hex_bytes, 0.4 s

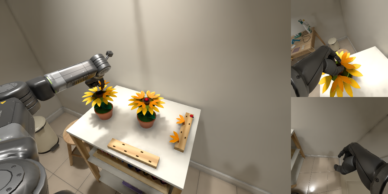R 528 368 170, -14 98 16, 75 0 66, 17, tips 15 25 125, 15 69 126, 7 44 74, -10 41 66, -21 39 59. L -259 445 646, 14 95 29, 93 -2 -37, 2, tips 15 -33 124, 16 -57 125, 6 -44 72, -10 -40 64, -21 -39 58. Base. Head 30 39. Camera 1465, 0 63 77, 100 0 0

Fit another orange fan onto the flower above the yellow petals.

800800800800800800D2D80080080080080080080080080080080080080080080080581A8087F08097DCFFF800800800800800800800800800800800800800800800800800800800800
